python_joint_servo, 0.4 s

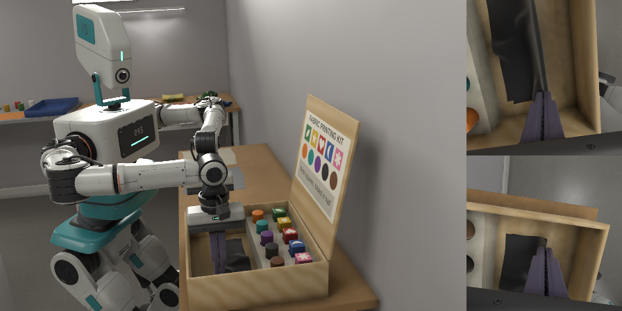R joints 101 46 -101 79 -83 89 94, 542 -314 67, 0 -1 -100, -89 -46 0, 2. L joints 100 -12 -97 63 -76 86 12, 445 -129 68, -1 -1 -100, -88 -47 1, 2. Torso joints 267. Base. Camera 883 -1063 642, -34 88 -33, 94 34 -5
right.servo_j([1.761, 0.810, -1.761, 1.374, -1.440, 1.546, 1.640])
right.gripper.move(0.002)
left.servo_j([1.749, -0.215, -1.701, 1.091, -1.330, 1.498, 0.205])
left.gripper.move(0.002)
torso.move(0.267)
base.move(0.000, 0.000, 0.000)

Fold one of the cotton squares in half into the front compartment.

right.servo_j([1.749, 0.878, -1.809, 1.467, -1.454, 1.485, 1.662])
right.gripper.move(0.000)
left.servo_j([1.732, -0.235, -1.751, 1.140, -1.327, 1.436, 0.262])
left.gripper.move(0.000)
